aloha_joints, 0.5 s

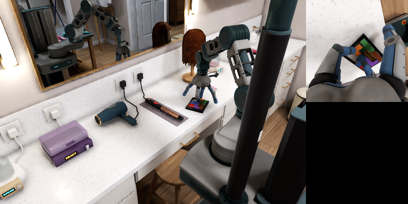R joints 82 -58 36 97 0 46 -134, 467 -333 40, 1 0 -100, -35 94 0, 16, tips 0 -17 157, 98 0 155, 0 18 157, -98 0 156. Torso joints 572. Base. Camera -237 628 774, 64 -54 -54, -66 -75 -4
[1.423, -1.005, 0.634, 1.700, -0.005, 0.803, -2.339, 0.10, 0.000, -0.017, 0.157, 0.098, 0.000, 0.155, 0.000, 0.018, 0.157, -0.098, 0.000, 0.156, 0.572, 0.000, 0.000, 0.000]

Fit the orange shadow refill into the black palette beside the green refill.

[1.426, -1.005, 0.634, 1.702, -0.005, 0.800, -2.341, 0.17, 0.000, -0.024, 0.158, 0.120, 0.000, 0.142, 0.000, 0.024, 0.158, -0.120, 0.000, 0.141, 0.572, 0.000, 0.000, 0.000]
